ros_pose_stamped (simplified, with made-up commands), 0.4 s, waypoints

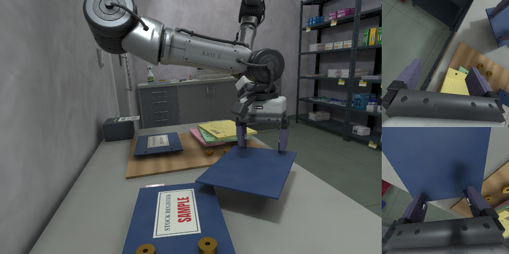R 282 47 935, 0 0 -100, -73 -68 0, 85. L 57 184 978, 65 6 -76, 23 -97 12, 94. Base. Camera 749 -249 1119, -94 25 -25, 28 96 -7
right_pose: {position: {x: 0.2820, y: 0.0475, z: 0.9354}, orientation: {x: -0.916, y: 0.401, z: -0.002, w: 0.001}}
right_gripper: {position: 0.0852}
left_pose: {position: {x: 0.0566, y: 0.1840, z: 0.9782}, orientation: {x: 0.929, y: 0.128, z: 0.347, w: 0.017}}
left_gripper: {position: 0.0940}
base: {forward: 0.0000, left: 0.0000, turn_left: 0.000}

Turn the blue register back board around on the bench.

right_pose: {position: {x: 0.3082, y: 0.0420, z: 0.9359}, orientation: {x: -0.805, y: 0.594, z: -0.002, w: 0.002}}
right_gripper: {position: 0.0797}
left_pose: {position: {x: 0.0565, y: 0.1839, z: 0.9782}, orientation: {x: 0.929, y: 0.128, z: 0.346, w: 0.017}}
base: {forward: -0.0001, left: 0.0000, turn_left: 0.000}
